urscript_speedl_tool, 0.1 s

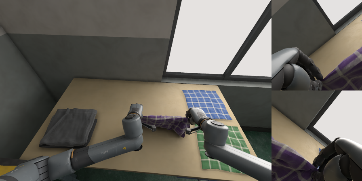R 297 601 358, 2 97 25, 9 -25 97, 0, tips 15 44 120, 25 59 124, 6 61 124, -13 56 121. L 15 601 383, 2 97 24, -9 24 -97, 0, tips 17 -44 121, 24 -58 124, 6 -56 123, -13 -53 121. Base. Head 5 45. Camera 1502, 0 72 70, 100 0 0

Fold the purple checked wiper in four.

speedl(in_tool([0.008, -0.071, 0.042, -0.17, 0.01, 0.00]), a=5) # right
rq_move(255) # right
set_thumb([0.000, 0.000, 0.000]) # right
set_index([0.000, 0.000, 0.000]) # right
set_middle([0.000, 0.000, 0.000]) # right
set_ring([0.000, 0.000, 0.000]) # right
speedl(in_tool([0.002, 0.077, 0.034, 0.08, -0.02, -0.04]), a=5) # left
rq_move(255) # left
set_thumb([0.000, 0.000, 0.000]) # left
set_index([0.000, 0.000, 0.000]) # left
set_middle([0.000, 0.000, 0.000]) # left
set_ring([0.000, 0.000, 0.000]) # left
set_base([0.000, 0.000, 0.00])
set_head([0.00, 0.00])
